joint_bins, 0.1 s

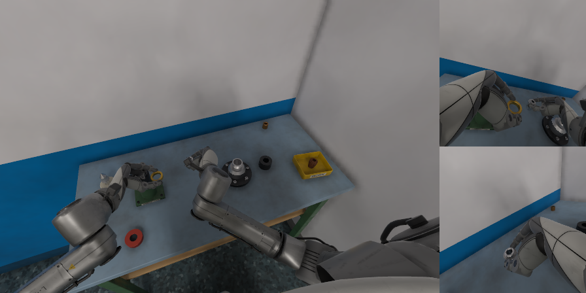R joints 8 13 -40 107 -30 -65 117, 611 -87 133, 58 50 -64, 66 -76 0, 15, tips 15 28 134, 16 70 135, 7 47 70, -11 45 61. L joints 18 42 -55 126 -2 -47 113, 531 40 204, 15 -80 -59, -98 -18 0, 19, tips 14 -25 133, 18 -72 135, 7 -48 68, -11 -46 60. Torso joints 862. Base. Head -20 48. Camera 129 -26 739, 63 -23 -75, -34 -94 0

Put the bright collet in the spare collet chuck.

127 129 132 137 127 118 127 0 128 128 128 128 128 128 128 128 127 128 129 128 128 128 128 128 128 128 128 9 128 128 128 128 128 128 128 128 128 128 128 128 128 128 128 128 128 128
